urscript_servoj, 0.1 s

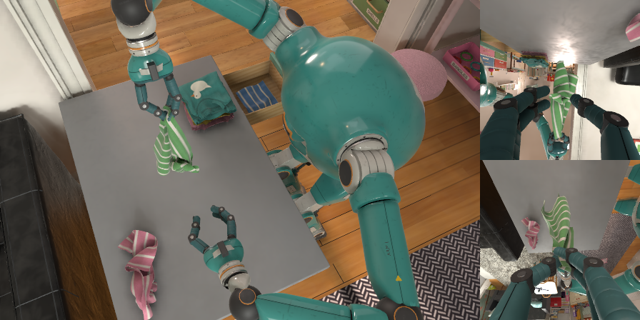R joints 153 55 -77 80 -50 89 63, 499 5 1063, -2 41 -91, -100 -6 -1, 0, tips 0 -3 145, 12 -1 146, -12 6 148. L joints 43 91 -11 109 161 -55 -172, 472 195 875, 7 -97 -25, 100 8 -2, 30, tips 0 24 146, 12 -23 147, -12 -22 146. Torso joints 275. Base. Camera 522 530 1740, -18 -46 -87, -94 34 2
servoj([2.6714, 0.9659, -1.3519, 1.4030, -0.8730, 1.5498, 1.0919]) # right
rq_move(255) # right
set_thumb([0.000, -0.003, 0.145]) # right
set_index([0.012, -0.001, 0.146]) # right
set_middle([-0.012, 0.006, 0.148]) # right
servoj([0.7495, 1.5884, -0.1834, 1.9103, 2.8142, -0.9541, -2.9960]) # left
rq_move(194) # left
set_thumb([0.000, 0.024, 0.146]) # left
set_index([0.012, -0.023, 0.147]) # left
set_middle([-0.012, -0.022, 0.146]) # left
set_torso([0.275])
set_base([0.000, 0.000, 0.0000])

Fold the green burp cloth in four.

servoj([2.5852, 1.0098, -1.3568, 1.5535, -0.9199, 1.4388, 1.1238]) # right
set_thumb([0.000, 0.021, 0.130]) # right
set_index([0.012, -0.019, 0.136]) # right
set_middle([-0.012, -0.017, 0.136]) # right
servoj([0.7366, 1.5933, -0.1718, 1.9125, 2.8213, -0.9549, -3.0024]) # left
rq_move(193) # left
set_index([0.012, -0.024, 0.147]) # left
set_middle([-0.012, -0.023, 0.146]) # left
set_base([0.000, 0.000, -0.0004])
